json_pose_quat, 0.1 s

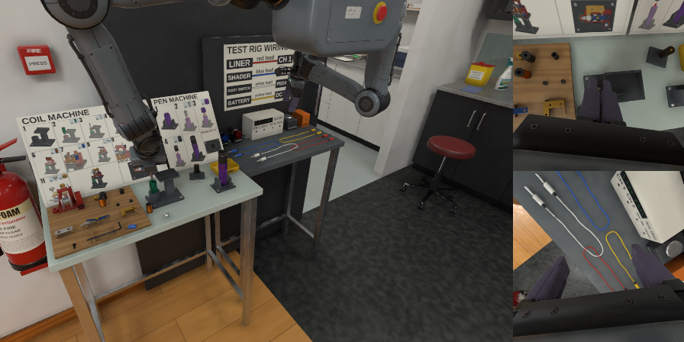R 390 -218 1098, 19 8 -98, 91 -40 14, 94. L 264 452 1016, 55 -13 -82, -24 -97 0, 7. Base. Camera -601 650 1523, 70 -50 -51, -56 -83 5
{"right": {"position": [0.390, -0.218, 1.098], "rotation": [0.019, 0.831, 0.547, 0.099], "gripper": 0.094}, "left": {"position": [0.264, 0.452, 1.016], "rotation": [0.035, 0.948, -0.114, 0.297], "gripper": 0.007}, "base": [0.000, 0.000, 0.000]}

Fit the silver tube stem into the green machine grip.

{"right": {"position": [0.391, -0.218, 1.098]}, "left": {"position": [0.265, 0.453, 1.012], "rotation": [0.039, 0.947, -0.115, 0.298], "gripper": 0.000}}
